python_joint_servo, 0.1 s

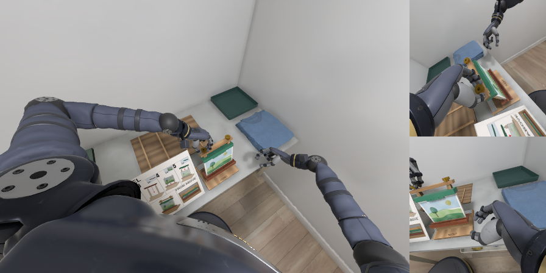R joints 28 33 -39 68 104 -60 -24, 499 -124 944, -44 62 -65, 82 58 0, 25, tips 16 27 124, 23 68 126, 7 67 125, -10 40 66, -22 39 60. L joints 62 66 -91 125 57 -36 31, 402 149 1040, -12 -17 -98, -76 65 -2, 21, tips 16 -30 124, 24 -66 125, 6 -66 125, -9 -40 58, -21 -39 53. Torso joints 887. Base. Head 22 55. Camera 117 27 1587, 53 22 -82, 38 -93 0
right.servo_j([0.484, 0.570, -0.689, 1.194, 1.820, -1.051, -0.423])
right.gripper.move(0.025)
right.move_thumb(0.016, 0.027, 0.124)
right.move_index(0.023, 0.068, 0.126)
right.move_middle(0.007, 0.067, 0.125)
right.move_ring(-0.010, 0.040, 0.066)
right.move_little(-0.022, 0.039, 0.060)
left.servo_j([1.073, 1.147, -1.590, 2.185, 0.988, -0.627, 0.535])
left.gripper.move(0.021)
left.move_thumb(0.016, -0.030, 0.124)
left.move_index(0.024, -0.066, 0.125)
left.move_middle(0.006, -0.066, 0.125)
left.move_ring(-0.009, -0.040, 0.058)
left.move_little(-0.021, -0.039, 0.053)
torso.move(0.887)
base.move(0.000, 0.000, 0.000)
head.move(0.385, 0.959)

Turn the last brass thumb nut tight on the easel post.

right.servo_j([0.483, 0.571, -0.689, 1.197, 1.820, -1.050, -0.422])
right.move_little(-0.021, 0.039, 0.060)
left.servo_j([1.024, 1.141, -1.542, 2.223, 0.842, -0.708, 0.759])
left.gripper.move(0.025)
left.move_thumb(0.016, -0.027, 0.124)
left.move_index(0.023, -0.068, 0.125)
left.move_middle(0.006, -0.068, 0.125)
left.move_ring(-0.010, -0.040, 0.059)
left.move_little(-0.021, -0.039, 0.054)
head.move(0.382, 0.960)
